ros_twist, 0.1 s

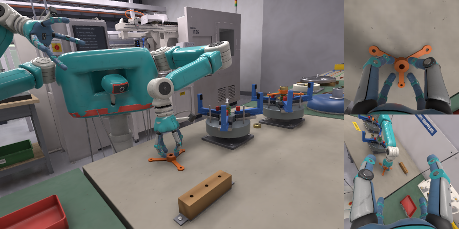R 368 -80 399, 40 79 -46, 85 -51 -15, 126, tips 0 -73 123, 72 0 123, 0 72 123, -72 0 123. L 450 201 32, 9 5 -99, 87 48 11, 41, tips 0 27 123, 28 0 123, 0 -28 123, -27 0 123. Base. Camera 1042 111 330, -95 17 -27, 20 98 -9

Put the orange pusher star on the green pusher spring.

right_twist: {linear: {x: 0.000, y: 0.000, z: 0.000}, angular: {x: 0.00, y: 0.00, z: 0.00}}
right_gripper: {position: 0.126}
right_thumb: {thumb_x: 0.000, thumb_y: 0.000, thumb_z: 0.000}
right_index: {index_x: 0.000, index_y: 0.000, index_z: 0.000}
right_middle: {middle_x: 0.000, middle_y: 0.000, middle_z: 0.000}
right_ring: {ring_x: 0.000, ring_y: 0.000, ring_z: 0.000}
left_twist: {linear: {x: 0.011, y: 0.006, z: -0.026}, angular: {x: 0.02, y: -0.07, z: 0.01}}
left_gripper: {position: 0.033}
left_thumb: {thumb_x: 0.000, thumb_y: -0.015, thumb_z: 0.000}
left_index: {index_x: -0.012, index_y: 0.000, index_z: 0.000}
left_middle: {middle_x: 0.000, middle_y: 0.015, middle_z: 0.000}
left_ring: {ring_x: 0.000, ring_y: 0.000, ring_z: 0.000}
cmd_vel: {linear: {x: 0.000, y: 0.000}, angular: {z: 0.00}}
